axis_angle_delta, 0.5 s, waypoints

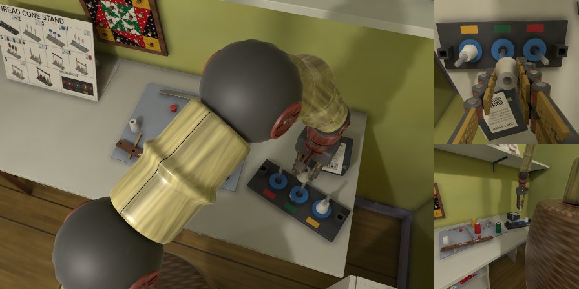R 369 -455 1023, 1 0 -100, 68 73 1, 28. Base. Camera -16 -197 1931, 49 -2 -87, -13 -99 -4

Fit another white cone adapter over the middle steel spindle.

position: -0.5 -0.9 -7.9; rotation: -0.38 0.10 -0.92 1.2; gripper: 0.0
base: 0.0 0.0 0.0
